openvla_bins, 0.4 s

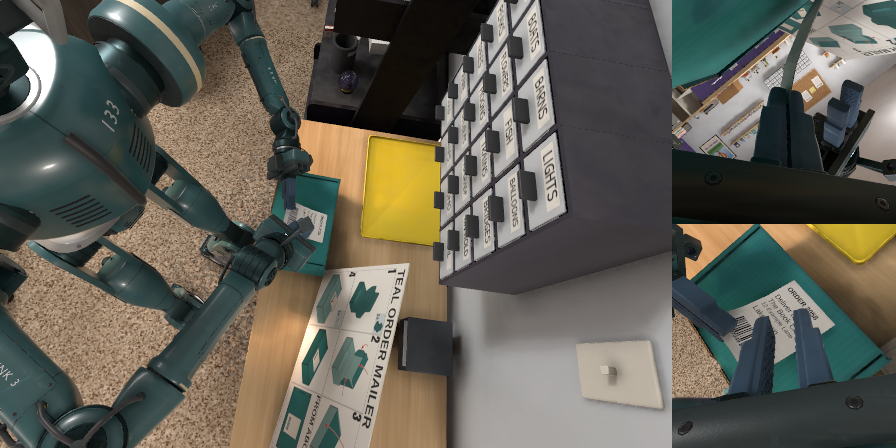R -69 7 779, 32 -32 89, 78 62 -6, 16. L -110 -45 847, 7 99 -16, 70 -16 -69, 0. Base. Camera 917, 10 -35 -93

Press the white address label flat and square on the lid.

128 128 128 128 128 128 37 127 128 131 131 115 133 1 128 128 128
